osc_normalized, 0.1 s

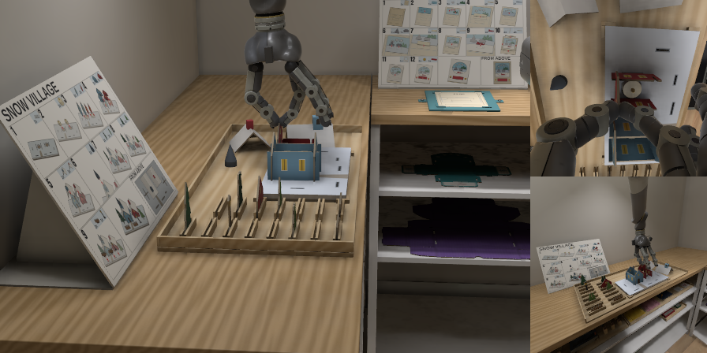R 616 -129 115, -8 0 -100, -99 7 8, 0, tips 0 -11 175, 30 96 176, 0 8 178, -30 95 176. Base. Camera 524 1552 531, 7 -95 -31, -100 -7 -2

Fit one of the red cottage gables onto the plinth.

[-0.001, 0.002, -0.030, 0.000, 0.000, 0.000, 1.00, 0.000, 0.000, 0.000, 0.000, 0.000, 0.000, 0.000, 0.000, 0.000, 0.000, 0.000, 0.000, 0.000, 0.000, 0.000]
